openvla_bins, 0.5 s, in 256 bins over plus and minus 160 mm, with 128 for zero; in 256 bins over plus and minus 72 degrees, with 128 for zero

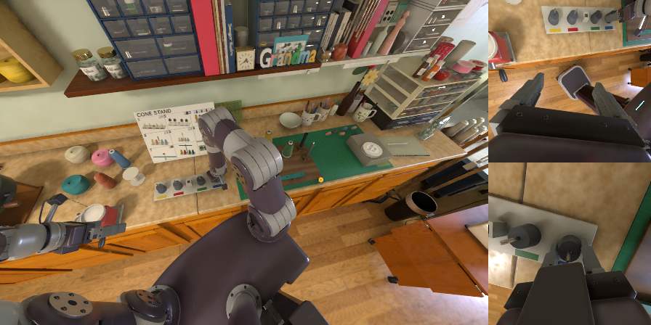R -154 82 901, -19 34 92, 79 -51 35, 43. L -434 206 521, 25 21 95, 97 -2 -25, 94. Base. Head -38 56. Camera 826, 0 -56 -83

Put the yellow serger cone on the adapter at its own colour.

128 128 128 128 128 129 163 128 128 128 128 128 128 255 128 128 128 128 128
